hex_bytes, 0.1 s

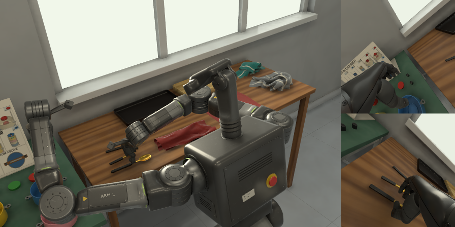R -231 903 1036, 0 100 0, -49 1 87, 13, tips 17 27 107, 18 66 107, 6 43 74, -10 40 66, -22 39 60. L -493 715 941, 0 100 1, 56 1 -83, 72, tips 15 -3 125, 21 -90 126, 4 -91 125, -13 -91 122, -28 -93 108. Base. Camera 937, -3 55 83, 100 6 0

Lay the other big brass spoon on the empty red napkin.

80480083C800800800DF08008008008008008008008008008008008008008008008008008008008008003FD800800800800800800800800800800800800800800800800800800
